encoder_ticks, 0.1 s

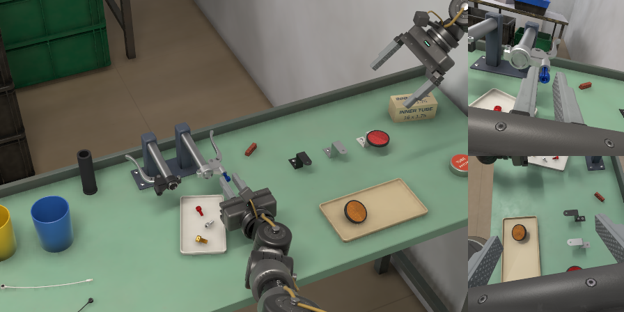R joints 161 20 112 117 71 32 -79, 410 -473 294, 56 48 -68, 75 -64 16, 110. L joints 83 -12 -121 60 22 -30 -79, 691 -248 110, 70 -71 -5, -71 -71 0, 19. Torso joints 618. Camera 252 867 1305, 26 -68 -68, -93 -36 0
3884,2272,3319,3375,2861,2416,1146,110,2988,1917,671,2734,2295,1708,1144,19,618

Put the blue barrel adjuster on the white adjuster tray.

3884,2272,3319,3375,2861,2416,1146,110,3001,1909,644,2733,2297,1699,833,19,618
